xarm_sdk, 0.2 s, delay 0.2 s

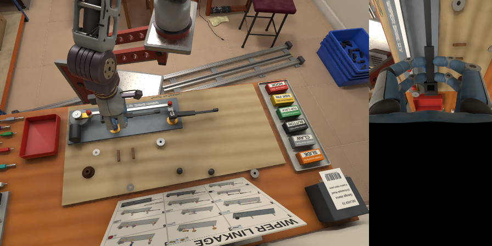R 190 -517 906, 0 0 -100, 28 -96 0, 11, tips 19 -14 129, 18 13 130, -18 13 130, -18 -14 130. Base. Camera 405 -814 1508, 0 46 -89, 99 11 5
arm.set_servo_cartesian([189.9, -517.5, 905.8, -179.8, 0.0, 16.3])
arm.set_gripper_position(75)
arm.move_thumb(18.5, -14.4, 129.4)
arm.move_index(18.4, 12.6, 129.6)
arm.move_middle(-18.4, 12.9, 129.9)
arm.move_ring(-18.4, -14.1, 129.9)
base.move(0.0, 0.0, 0.0)

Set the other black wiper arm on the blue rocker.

arm.set_servo_cartesian([194.3, -507.7, 889.5, -179.8, 0.0, 15.8])
arm.set_gripper_position(0)
arm.move_thumb(18.5, -9.4, 127.4)
arm.move_index(18.4, 2.0, 123.9)
arm.move_middle(-18.4, 2.2, 123.9)
arm.move_ring(-18.4, -2.9, 123.9)
base.move(0.1, 0.1, 0.0)
